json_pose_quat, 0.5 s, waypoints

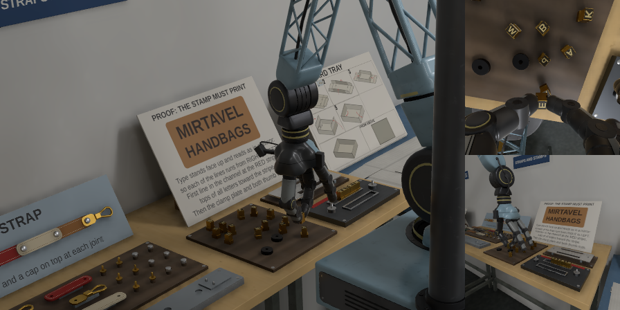R 503 -82 67, 1 -5 -100, 25 -97 5, 6, tips 0 -17 175, 30 99 175, 0 13 177, -30 100 175. Base. Camera -606 1072 809, 71 -61 -35, -67 -74 -6
{"arm": {"position": [0.503, -0.082, 0.067], "rotation": [0.024, 0.992, 0.127, 0.003], "gripper": 0.006, "thumb": [0.000, -0.017, 0.175], "index": [0.030, 0.099, 0.175], "middle": [0.000, 0.013, 0.177], "ring": [-0.030, 0.100, 0.175]}, "base": [0.000, 0.000, 0.000]}

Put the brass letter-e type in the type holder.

{"arm": {"position": [0.528, -0.165, 0.065], "rotation": [0.023, 0.914, 0.406, 0.010], "gripper": 0.000, "thumb": [0.000, -0.006, 0.171], "index": [0.030, 0.095, 0.176], "middle": [0.000, -0.002, 0.170], "ring": [-0.030, 0.098, 0.176]}}
